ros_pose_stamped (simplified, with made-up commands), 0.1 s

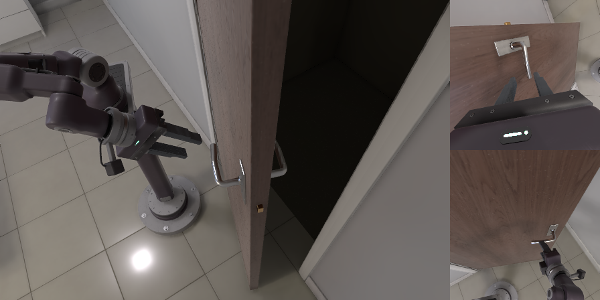R 418 212 1089, -6 70 -71, -1 -71 -70, 45. Camera 824 228 1635, -56 9 -82, 25 97 -7
pose: {position: {x: 0.4179, y: 0.2119, z: 1.0892}, orientation: {x: -0.925, y: -0.009, z: 0.029, w: 0.378}}
gripper: {position: 0.0446}

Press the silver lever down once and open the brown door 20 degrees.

pose: {position: {x: 0.4177, y: 0.2065, z: 1.1001}, orientation: {x: -0.925, y: -0.010, z: 0.031, w: 0.378}}
